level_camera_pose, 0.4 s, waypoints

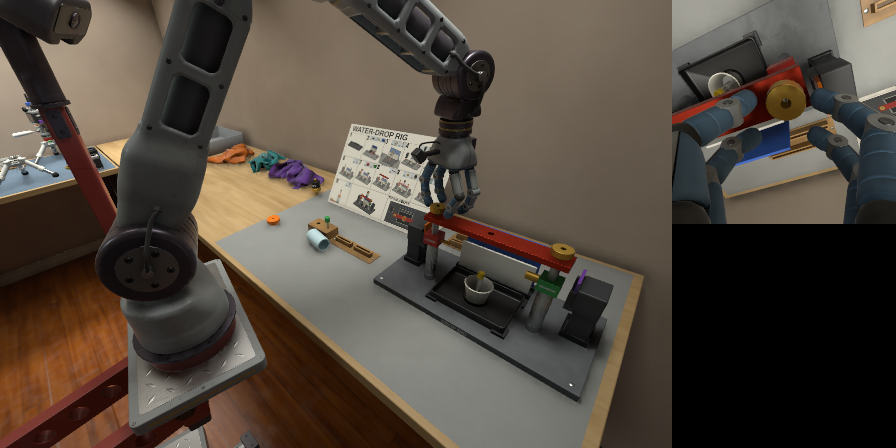R 216 315 583, 1 100 0, -40 0 92, 43, tips 19 -29 147, 18 29 147, -18 29 147, -18 -29 146. Base. Camera 1291, -3 52 86, 100 6 0
R554579396501600500460500592043t500500500i500500500m500500500r500500500 B500500500

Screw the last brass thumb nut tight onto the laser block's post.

R551579399501600500403501523038t500504500i500497500m500496500r500503500
